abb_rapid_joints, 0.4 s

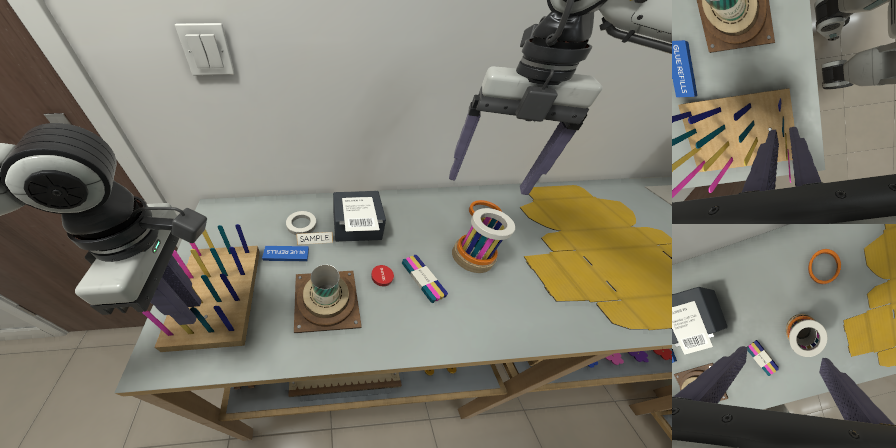R joints 113 51 -100 85 -76 99 -119, 501 -320 1047, 0 0 -100, -45 -89 0, 108. L joints 103 53 -101 125 96 -85 -21, 364 203 935, 0 0 -100, -100 2 0, 18. Torso joints 351. Base. Camera 150 -9 1321, 69 -7 -72, -11 -99 0
T_ROB_R: MoveAbsJ [113.0,50.8,-100.2,85.0,-76.2,99.2,-119.0], vmax, fine, tool0;
T_ROB_R: g_MoveTo 107.6;
T_ROB_L: MoveAbsJ [103.1,53.4,-101.1,124.8,96.4,-85.2,-20.9], vmax, fine, tool0;
T_ROB_L: g_MoveTo 17.6;
Set_torso [350.6];
Set_base [0.0,0.0,0.0];

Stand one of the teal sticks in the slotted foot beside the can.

T_ROB_R: MoveAbsJ [113.0,50.8,-100.2,85.1,-76.3,99.2,-119.0], vmax, fine, tool0;
T_ROB_L: MoveAbsJ [103.1,53.6,-101.1,124.8,96.4,-85.2,-21.2], vmax, fine, tool0;
T_ROB_L: g_MoveTo 0.0;
Set_base [-0.2,0.0,0.0];
